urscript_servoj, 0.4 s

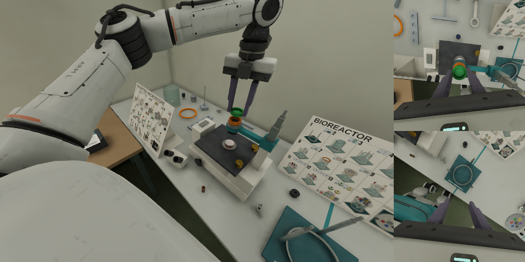R joints 125 62 -85 127 126 -107 56, 291 -241 1147, -1 1 -100, 26 -97 -1, 61. L joints 112 26 -97 72 108 -99 49, 538 164 1110, 0 0 -100, 7 -100 0, 44. Torso joints 388. Base. Head 36 42. Camera 138 49 1364, 60 44 -67, 59 -81 0
servoj([2.1730, 1.0802, -1.4889, 2.2097, 2.1943, -1.8634, 0.9752]) # right
rq_move(133) # right
servoj([1.9550, 0.4614, -1.6957, 1.2530, 1.8797, -1.7222, 0.8613]) # left
rq_move(167) # left
set_torso([0.388])
set_base([0.000, 0.000, 0.0000])
set_head([0.6296, 0.7344])

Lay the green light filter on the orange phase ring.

servoj([1.9424, 0.4628, -1.6976, 1.2613, 1.8720, -1.7098, 0.8662]) # left
rq_move(185) # left
